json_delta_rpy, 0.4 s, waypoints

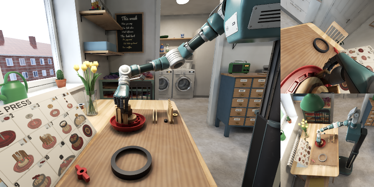R 538 5 877, -2 5 -100, -23 97 5, 4, tips 15 37 124, 24 56 126, 6 56 125, -10 43 56, -22 42 51. Base. Camera 254 612 1136, 31 -92 -24, -95 -31 -1

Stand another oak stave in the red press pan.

{"arm": {"position": {"x": -0.6, "y": 0.0, "z": 0.8}, "grip": 0.10, "thumb": {"thumb_x": 0.2, "thumb_y": -3.2, "thumb_z": 0.5}, "index": {"index_x": 0.0, "index_y": 2.2, "index_z": 0.1}, "middle": {"middle_x": 0.1, "middle_y": 3.6, "middle_z": 0.4}, "ring": {"ring_x": -0.2, "ring_y": -0.2, "ring_z": -0.2}, "little": {"little_x": 0.8, "little_y": -1.3, "little_z": 1.2}}, "base": {"forward": -0.8, "left": -0.1, "turn_left": 0.0}}
